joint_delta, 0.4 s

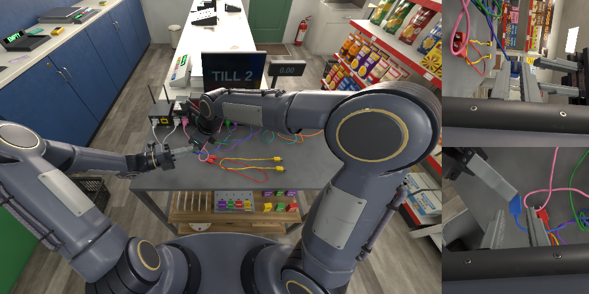R joints -41 32 -4 95 -7 48 -23, 434 79 1025, 15 30 -94, 89 -45 0, 27. L joints 35 40 13 116 72 68 -68, 442 116 981, 30 -96 0, 0 0 100, 12. Torso joints 499. Base. Head 0 52. Camera 48 1 1506, 62 0 -79, 0 -100 0

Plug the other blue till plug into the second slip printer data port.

R510535500517498447498500 L500500500500499501500488 B500500500 E500499
